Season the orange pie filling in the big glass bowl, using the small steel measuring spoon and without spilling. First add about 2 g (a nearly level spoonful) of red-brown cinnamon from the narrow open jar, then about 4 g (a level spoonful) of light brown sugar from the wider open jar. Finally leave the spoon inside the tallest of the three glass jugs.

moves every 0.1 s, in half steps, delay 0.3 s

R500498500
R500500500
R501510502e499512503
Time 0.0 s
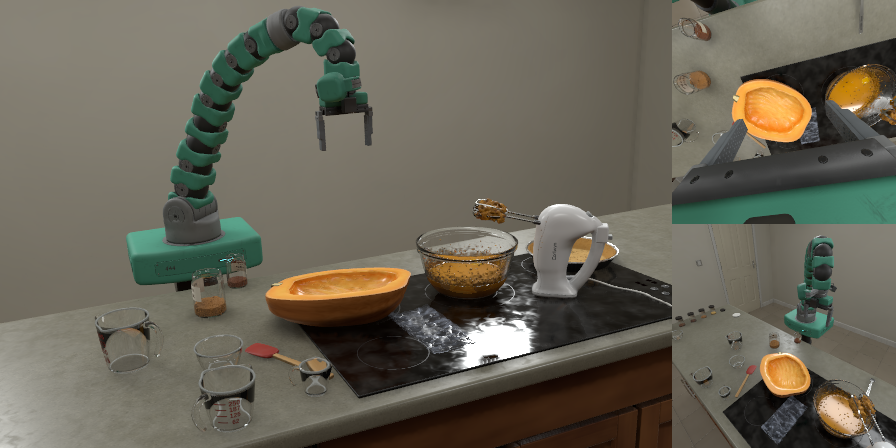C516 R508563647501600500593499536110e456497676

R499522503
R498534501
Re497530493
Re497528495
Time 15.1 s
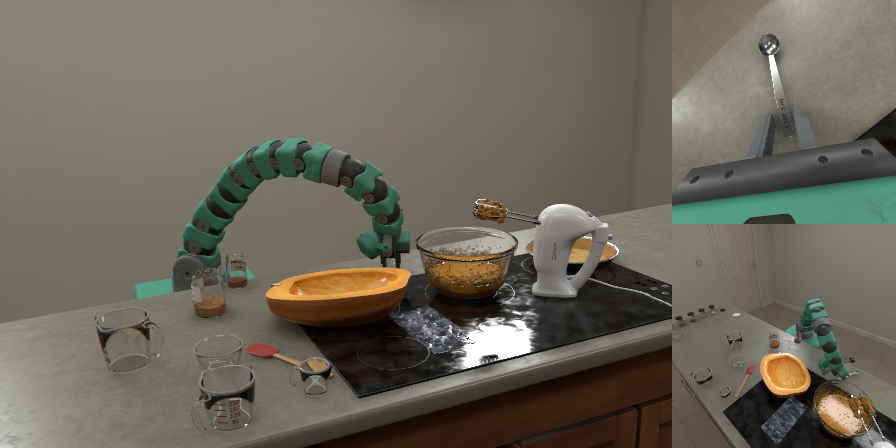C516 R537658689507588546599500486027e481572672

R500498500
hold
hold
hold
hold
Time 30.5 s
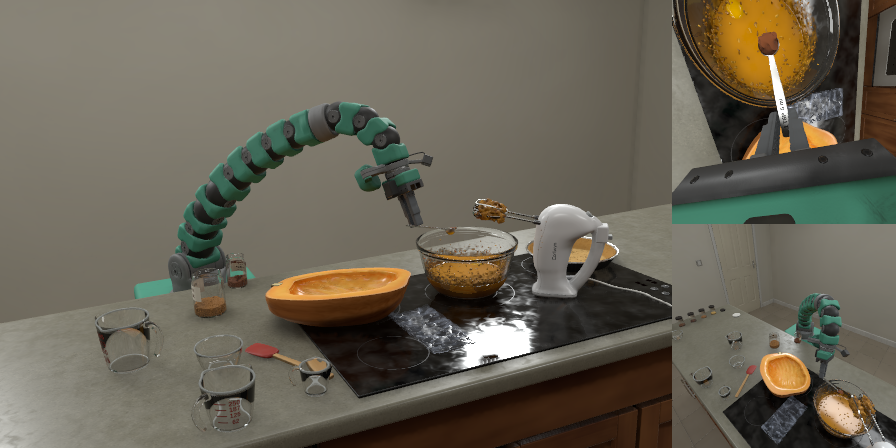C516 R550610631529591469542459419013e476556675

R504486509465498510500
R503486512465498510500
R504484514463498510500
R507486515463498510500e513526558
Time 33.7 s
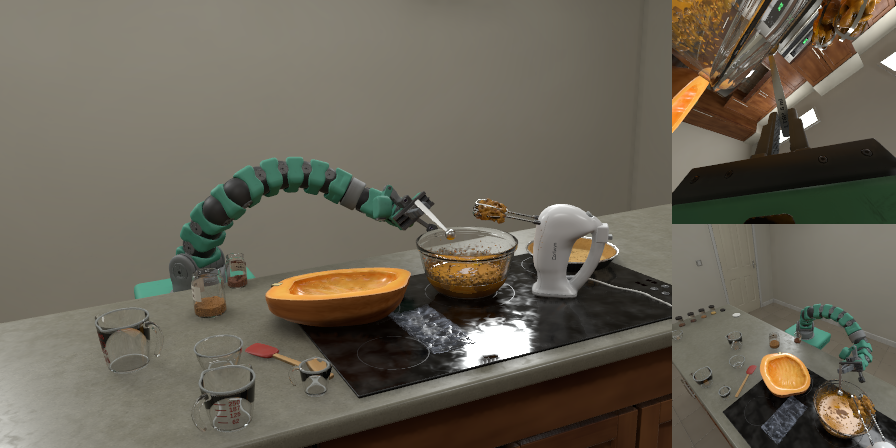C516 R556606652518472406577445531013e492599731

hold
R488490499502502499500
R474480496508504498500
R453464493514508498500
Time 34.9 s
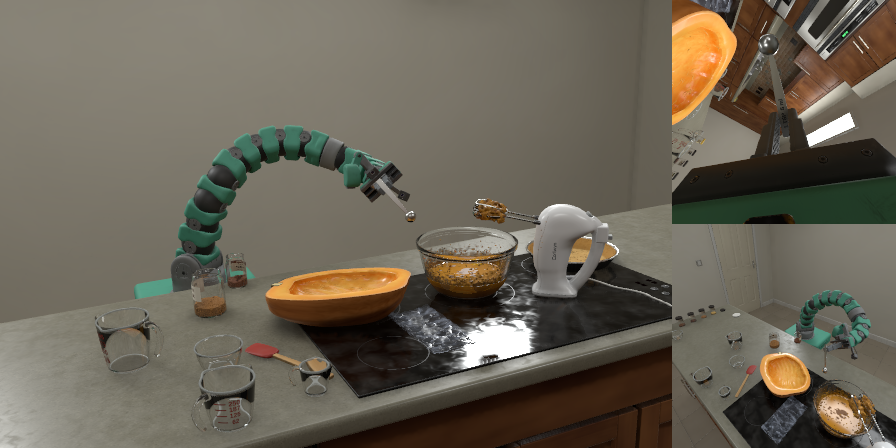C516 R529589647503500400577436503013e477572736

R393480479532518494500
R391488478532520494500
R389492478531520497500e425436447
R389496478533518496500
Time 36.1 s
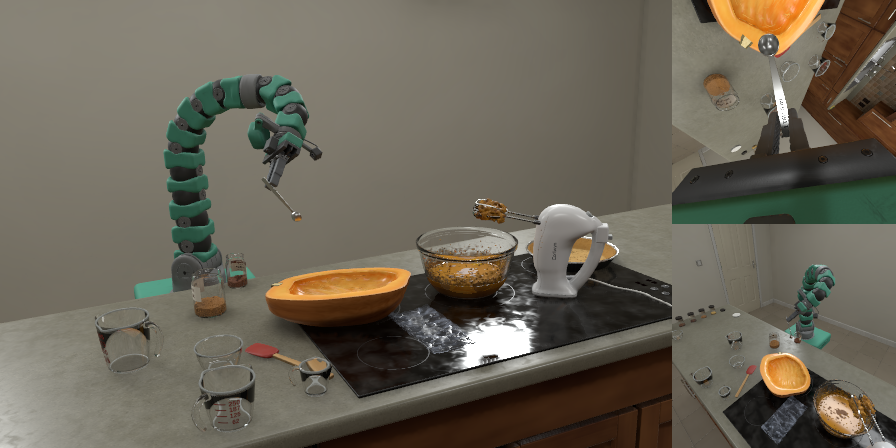C516 R459582633474568432558454432013e425529707

R394532480530518497500e442502461
R399542482528516498500e447506461
R404550483528516498500
R410558486525514497500
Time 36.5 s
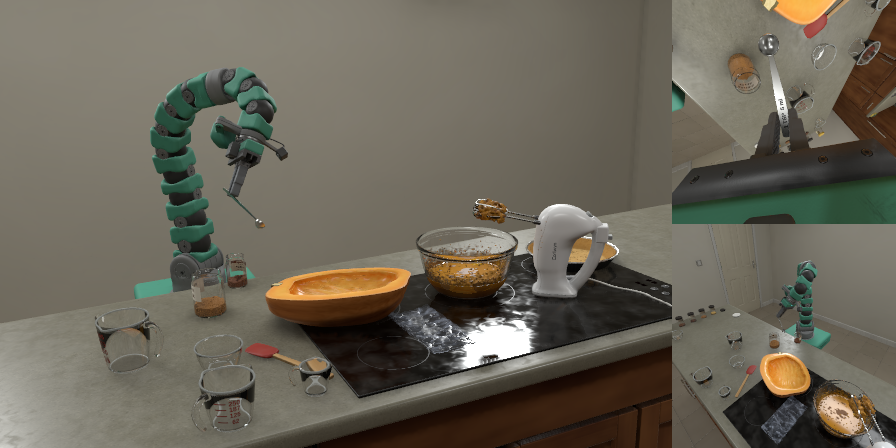C516 R436587628469583453547471417013e408527694

R413564487523514498500
R420562488523512498500e457524458
R431554488521512497500
R450538492514508498500
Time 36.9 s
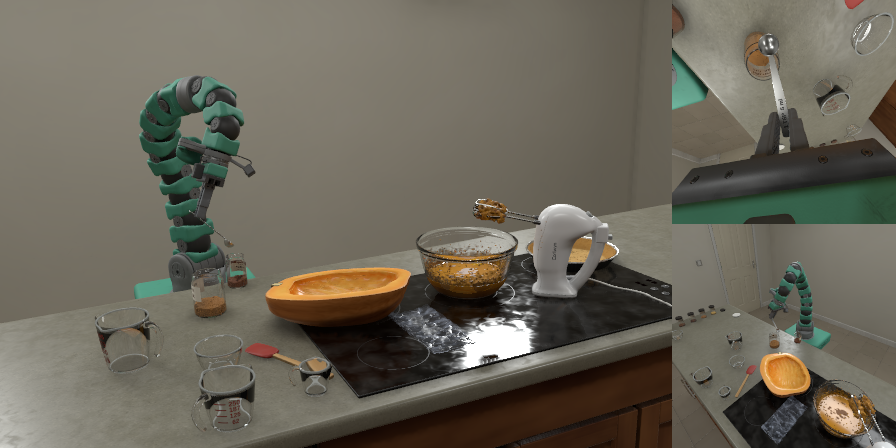C516 R415599625468591474538487408013e395530684

R469522495507504501500
R484508499503502501500
hold
hold
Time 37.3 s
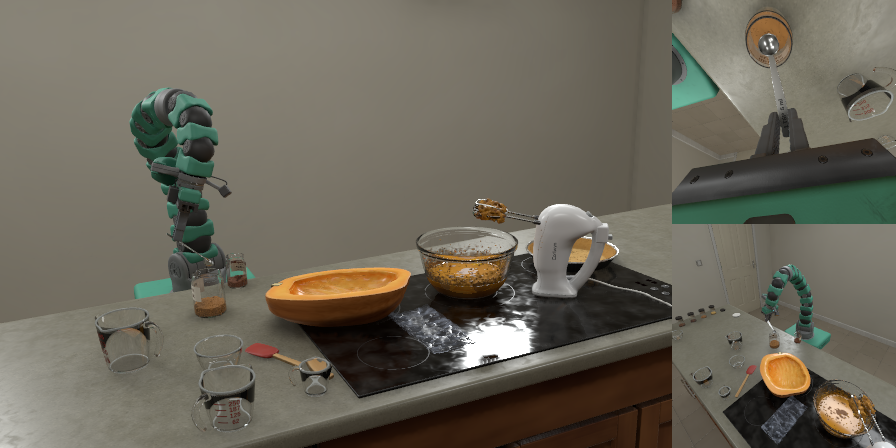C516 R403610623468594489531499405013e387535676

R500498500
hold
R501500502499500503500
R503500503497502508500
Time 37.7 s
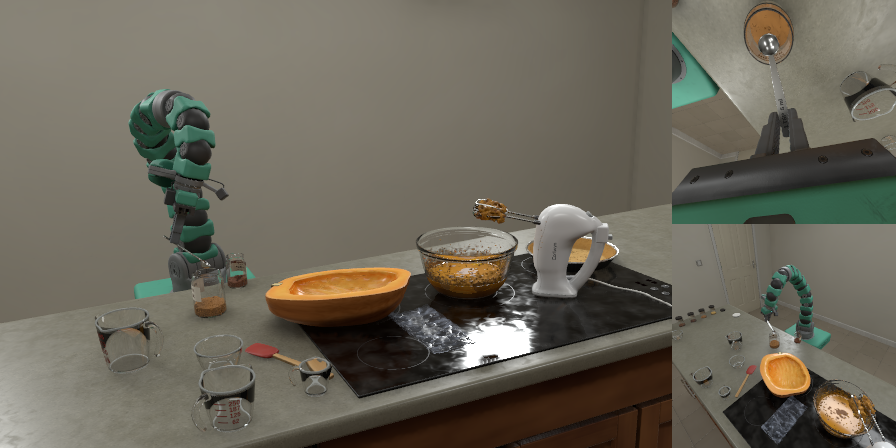C516 R401611623468594490531500405013e385535675

R508504503496502515500
R512508503494500520500
R518516505492500526500
R521526508491500528500
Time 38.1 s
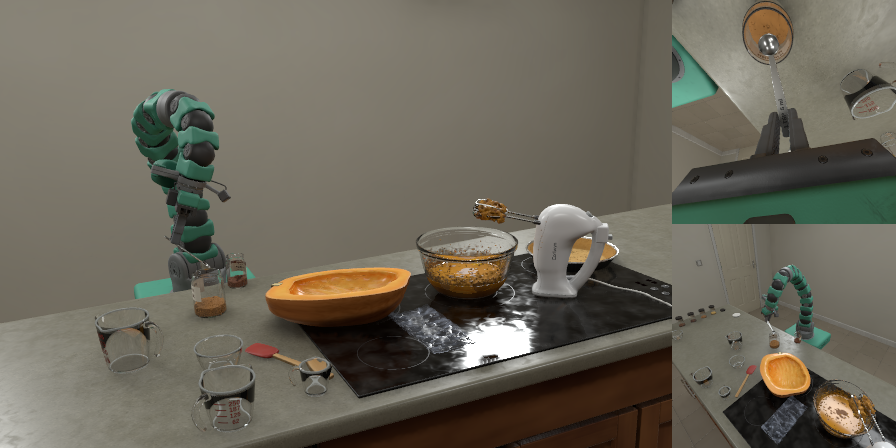C516 R402611623464593488530500404013e388535675

R523536507492500526500
R523540507493500523500e578524497
R521536508494500520500
R520530506495500518500
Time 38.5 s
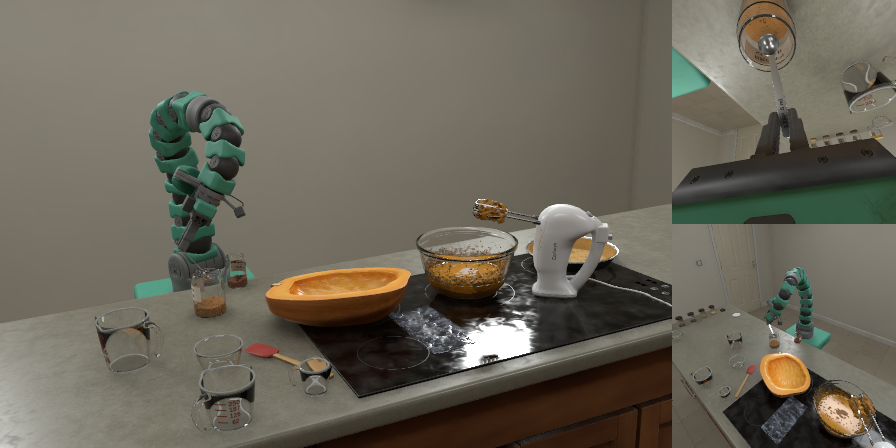C516 R406616624446583483530500404013e404536677

R513522505497500512500
R508512503498500505500
R503504503
R501500502500500500500
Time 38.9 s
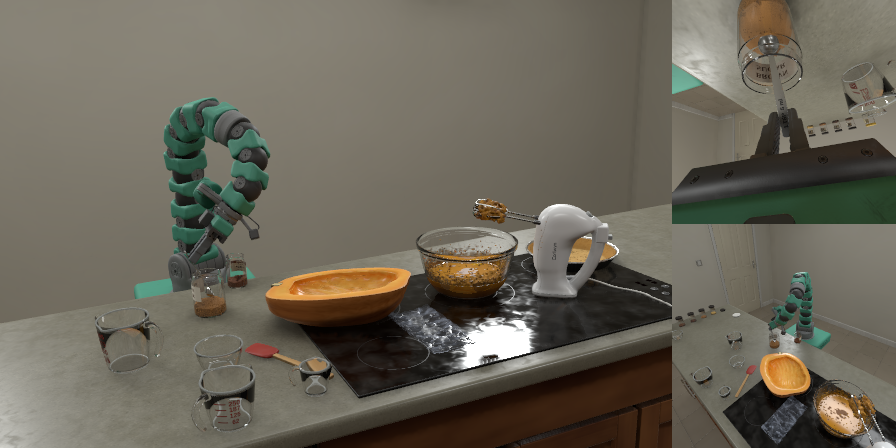C516 R410625625434572480529500404013e421541676

hold
hold
hold
hold
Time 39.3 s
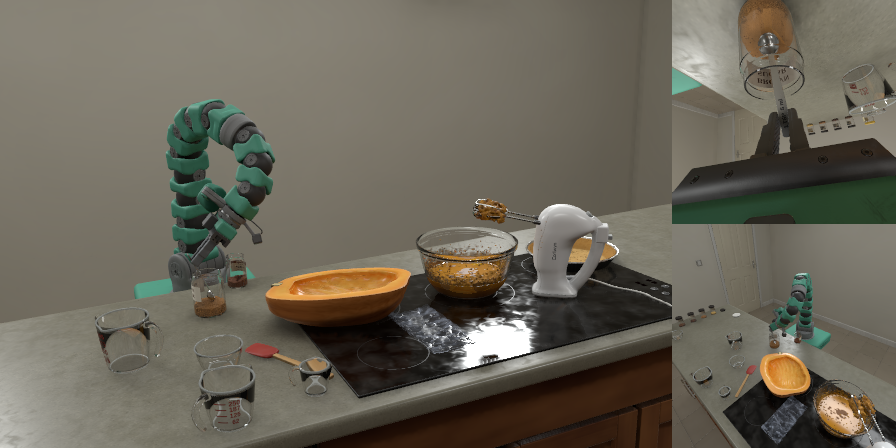C516 R411626626433571480529500404013e424543676

hold
R500506500
R501516502
R501522502
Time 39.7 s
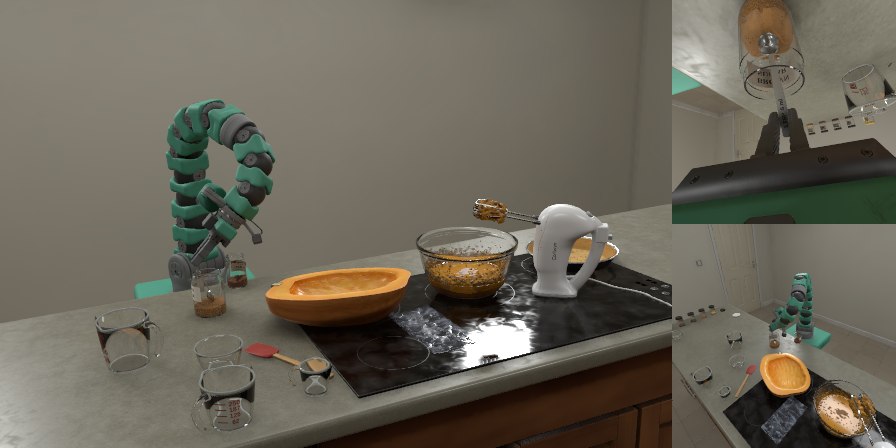C516 R411626626433571480529500404013e424543676

R501522502
R501516502
R501508502
R501504502500500496500
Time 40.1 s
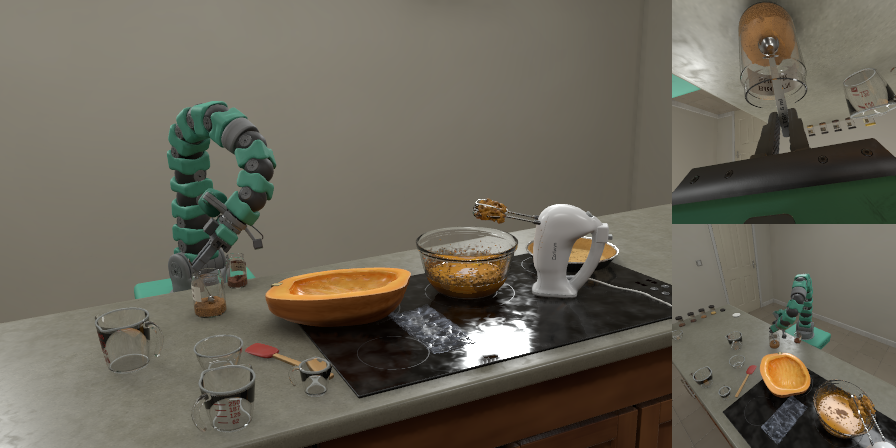C516 R411630626433571480529500404013e426544676

R502504499502500490500
R502504499503500488500
R503504501503500488500e465494490
R501502502503498488500
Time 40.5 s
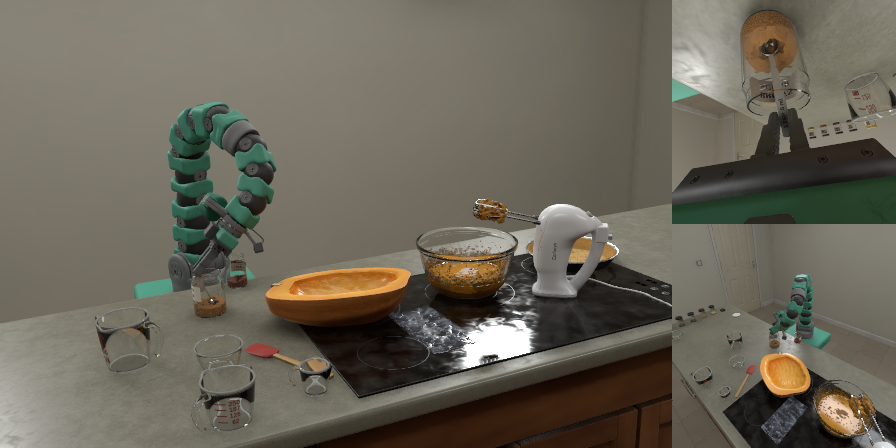C516 R411632626434573480529500404013e427545675

R501502502503500488500
R498498501504500489500
R495494498503500492500
R490488498503500488500
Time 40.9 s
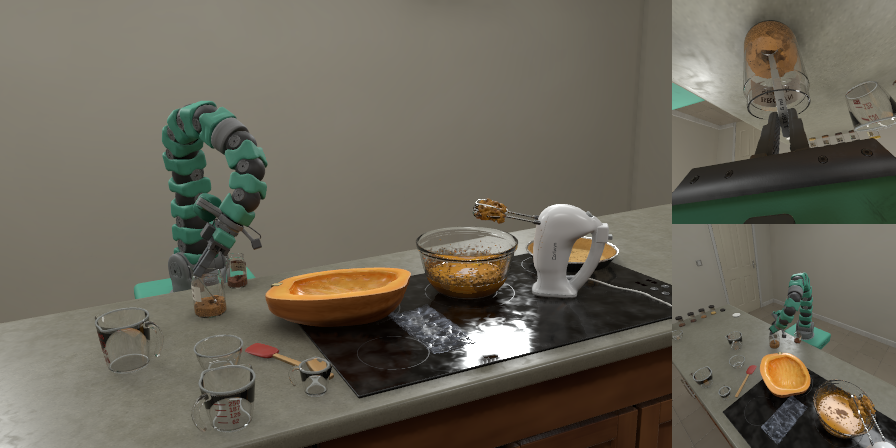C516 R412633626441579482530500405013e420544673

R486484498505500482500
R480480496507500477500
R480480494508500474500
R478482495510500469500
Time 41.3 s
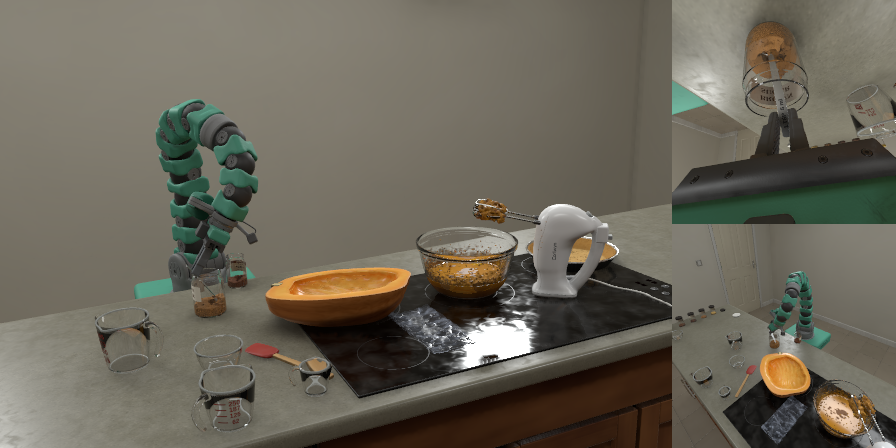C516 R410632625449584484530500404013e412542673

R478486495509500467500
R480492494509500467500
R482496495512500468500e402528488
R482498495511500466500
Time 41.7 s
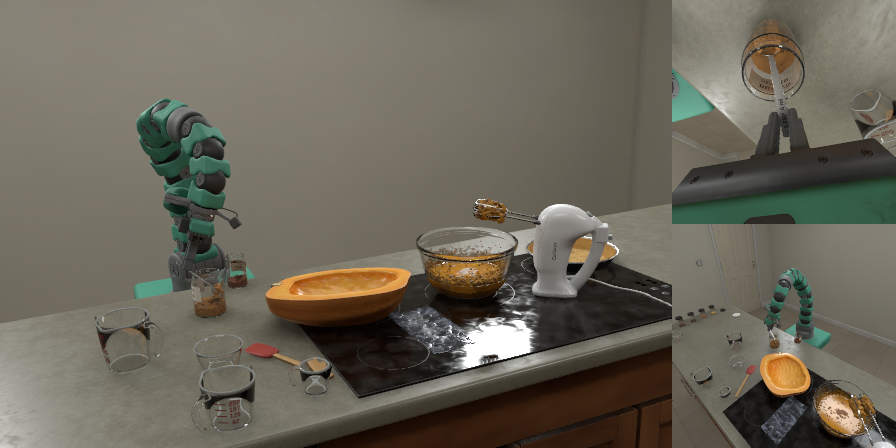C516 R406628624469594490530500405013e393540672

R483502497511500466500
R484506499510500469500
R485506496509500467500
R487502495511502466500
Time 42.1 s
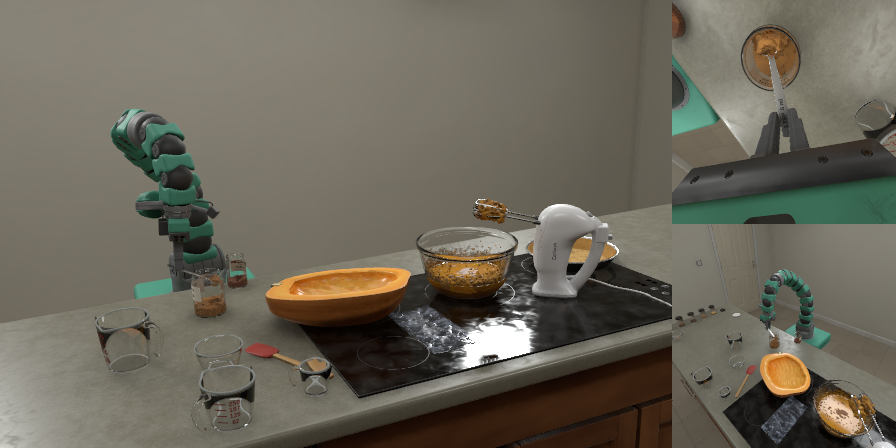C516 R402628623494600498530500405013e371546669

R484502494511500466500e444536493
R485502496510500469500e453530498
R483500497510500469500e457528498
R488504497510500469500e460534494
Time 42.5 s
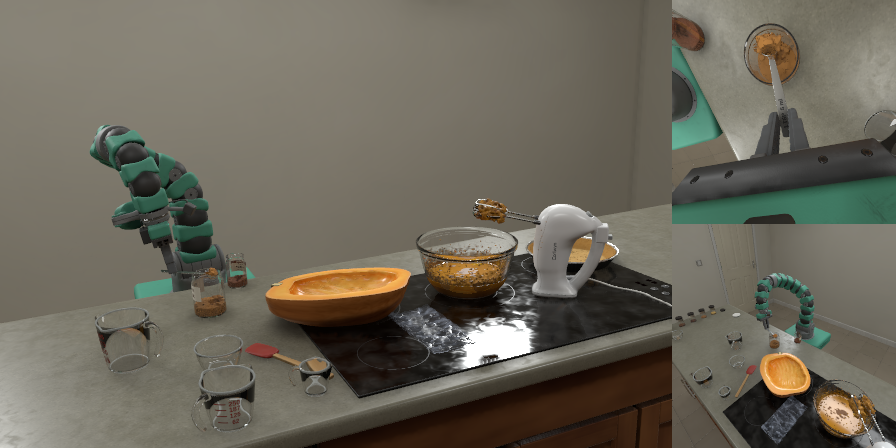C516 R398629622520598506529500404013e354555668

R493508499510500469500e464536493
R498508501507500472500e472528493
R498506501507500477500e480520494
R501504502506500484500
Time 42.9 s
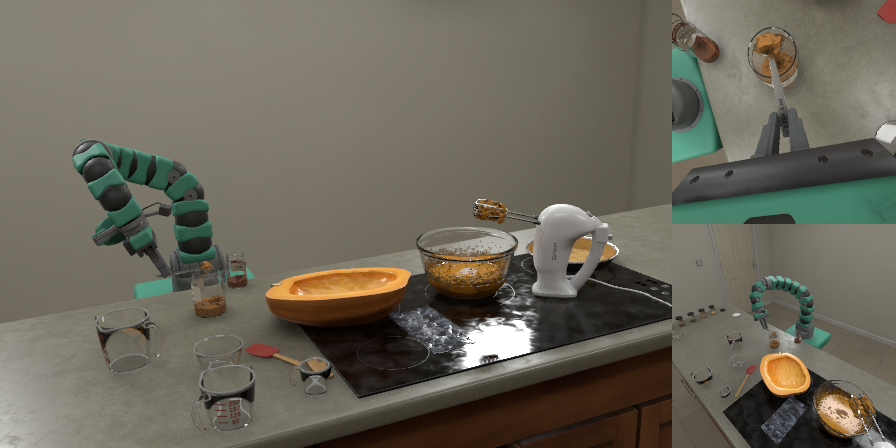C516 R395631621543589513530500405013e344563667

R500500500503500492500e494506496
R500498500501500497500
hold
hold
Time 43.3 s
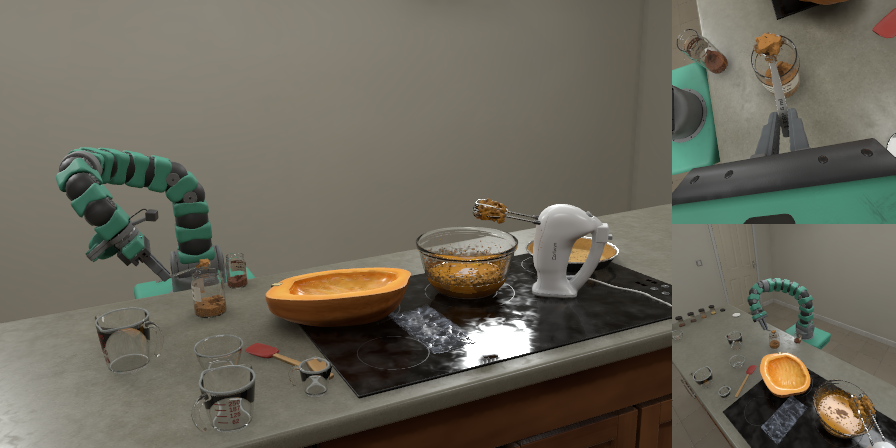C516 R395632621556581517530500405013e339568665

R501496502
hold
R501496502
R507488501e509482500
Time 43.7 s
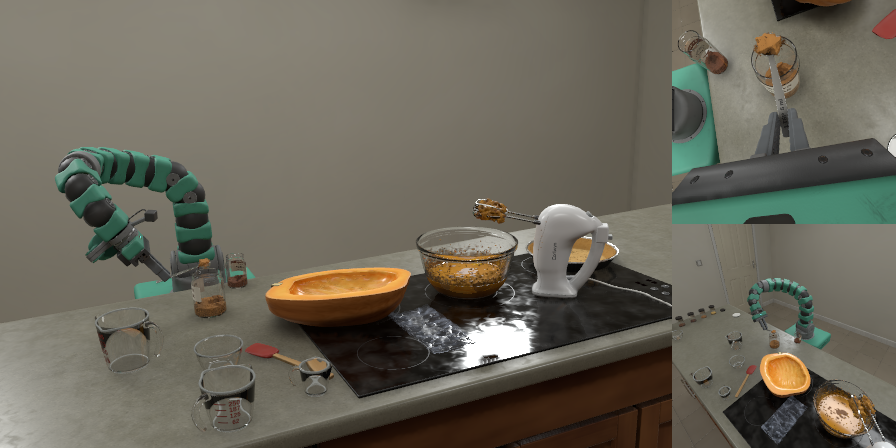C516 R395632621556581518530500405013e339568665

R518474501e522462499
R540460501e538448496
R563452504500498500500e548448495
R587456506498498501500e555460490
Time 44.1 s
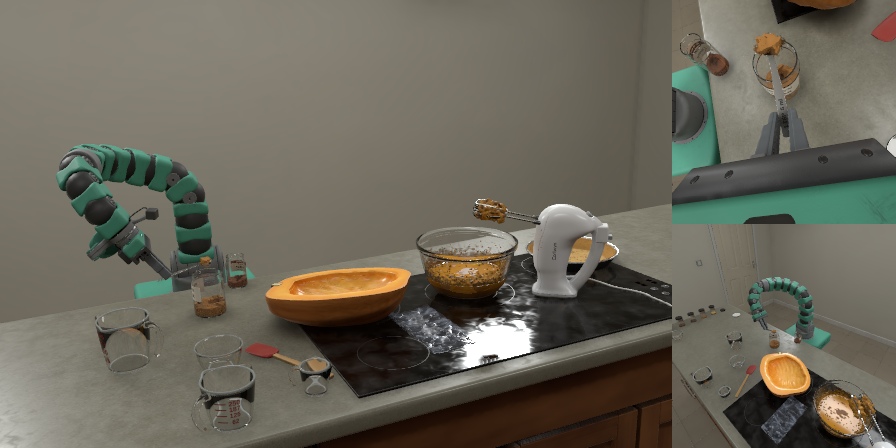C516 R396631621556581518530500405013e340566665

R599466505498498501500
R607474508500498500500
R608480510500498500500
R608486510
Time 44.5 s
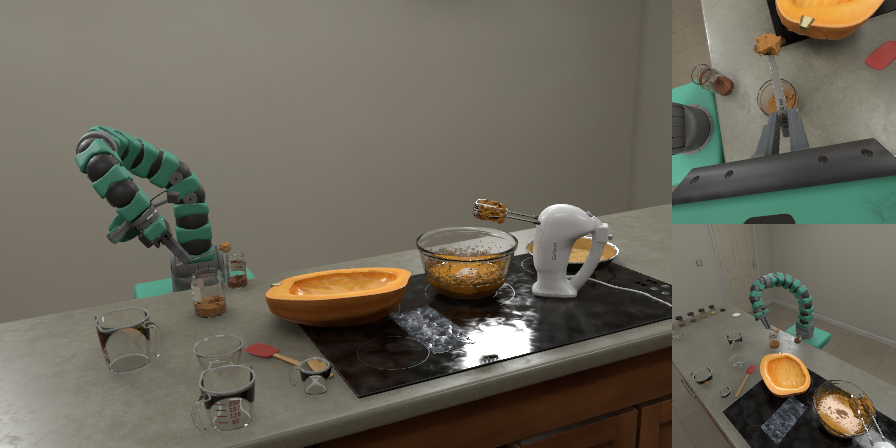C516 R412622622554582518531500405013e351555664

R609488507498500501500
R609490507
R609492507498500501500
R609494507498500501500e579492481
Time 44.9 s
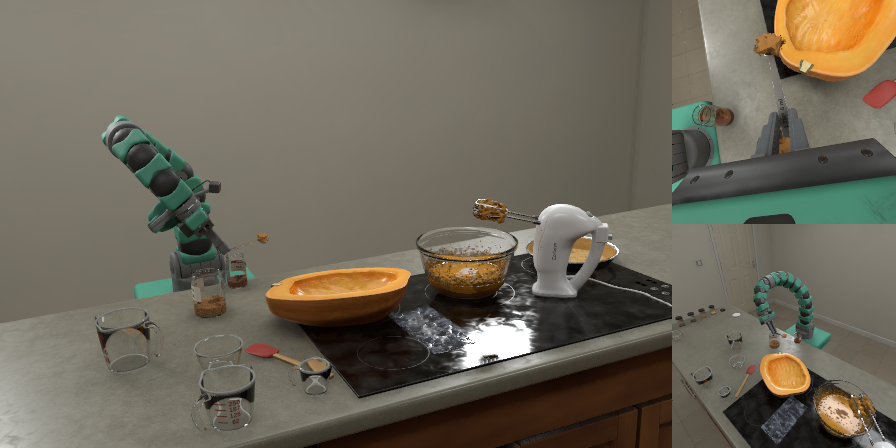C516 R435618624553583519532501405013e366549661

R609494507498498501500
R606494506
R610496509498500501500
R608496510498500501500
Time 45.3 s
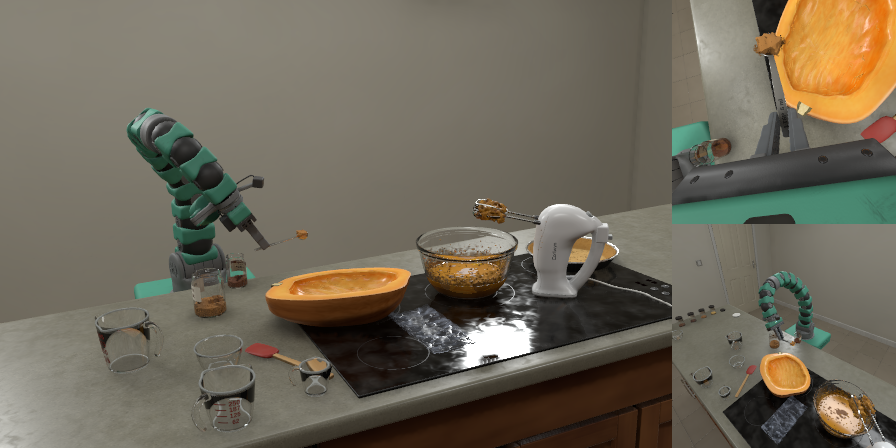C516 R459617625550585518533501406013e385545657

R612496508498500501500
R608494505498500501500
R607498508498500501500
R607496508498500501500
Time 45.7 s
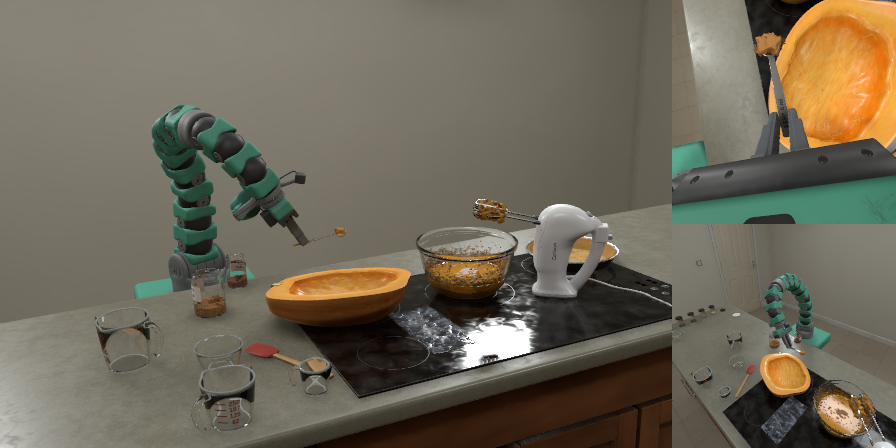C516 R483616627548586518534501406013e406543655

R610496509498500501500
R609498507
R607498508497500499500
R608500505498500501500
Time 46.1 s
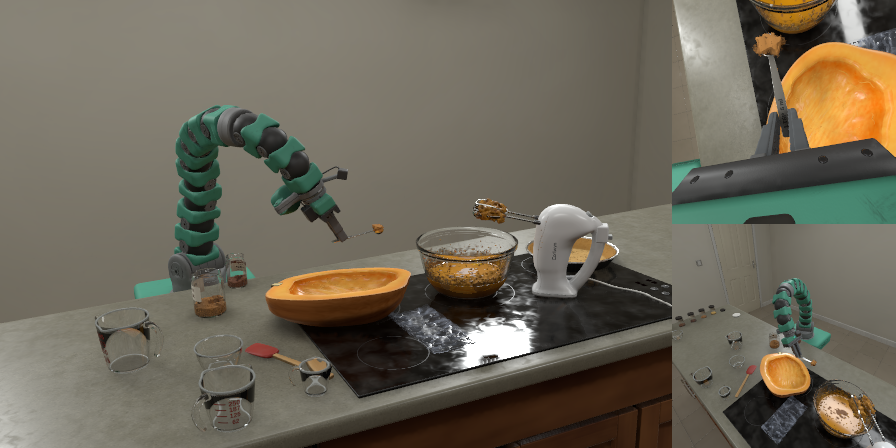C516 R507616629545587518535501406013e429545655

R604502507498500501500
R602502506498500501500
R590502505
R568502504
